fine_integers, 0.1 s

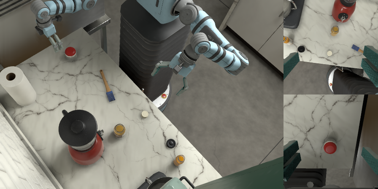R 552 -212 217, 0 0 -100, 0 -100 0, 120. L 346 377 392, 50 -4 -86, 14 -98 13, 120. Camera 817 621 1363, -34 -25 -91, -75 66 9
55241,-21201,21666,31412,-1,29,11994,34632,37739,39221,29395,2603,7908,12000

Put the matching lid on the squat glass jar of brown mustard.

55221,-21186,21647,31414,-1,-10,11999,40995,41546,33396,28581,5828,8874,12000
